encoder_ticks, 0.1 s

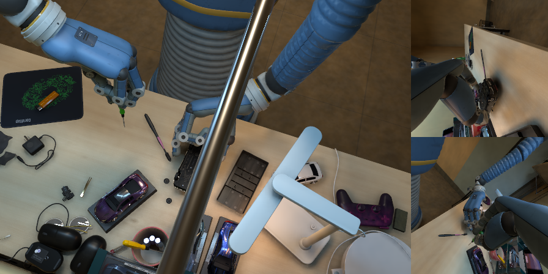R joints 100 41 69 103 127 40 115, 605 -69 242, 16 12 -98, -22 97 8, 0, tips 26 62 198, 42 85 199, 11 89 199, -19 69 90. L joints 106 7 4 118 -46 65 -81, 614 136 59, 81 -6 -59, 7 100 0, 52, tips 26 -21 198, 26 -128 200, 11 -70 119, -18 -65 106. Torso joints 325. Camera 1005 231 993, -44 -8 -90, -31 95 6
3190,2517,2830,3216,3490,2506,3356,0,26,62,198,42,85,199,11,89,199,-19,69,90,3251,2133,2099,3388,1528,2792,1123,52,26,-21,198,26,-128,200,11,-70,119,-18,-65,106,325

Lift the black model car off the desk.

3182,2525,2837,3213,3504,2506,3354,0,25,68,196,41,83,198,11,83,196,-19,69,90,3228,2130,2100,3356,1524,2788,1132,53,27,-21,198,27,-128,200,11,-70,119,-18,-65,107,325
